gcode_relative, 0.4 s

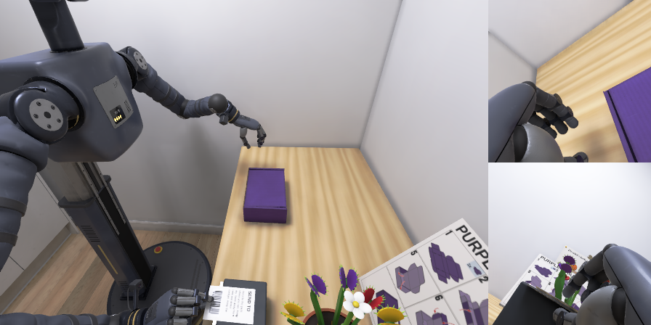R 388 -366 77, 93 17 -34, 33 6 94, 6, tips 16 32 124, 16 62 125, 6 44 74, -10 40 65, -21 39 59. L 504 205 171, 14 1 -99, -99 -8 -14, 30, tips 15 -25 124, 21 -69 126, 4 -70 125, -12 -70 121, -27 -72 109. Base. Camera 512 -621 660, -5 82 -57, 100 3 -4

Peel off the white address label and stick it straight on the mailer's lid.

T1 G91 G1 X3.7 Y0.9 Z0.0 A0.0 B0.0 C0.0 S2.6
T1 M100 (thumb) -0.7 3.3 -0.1
T1 M100 (index) 0.2 -3.3 0.3
T2 G91 G1 X0.0 Y0.0 Z0.0 A0.0 B0.0 C0.0 S30.1
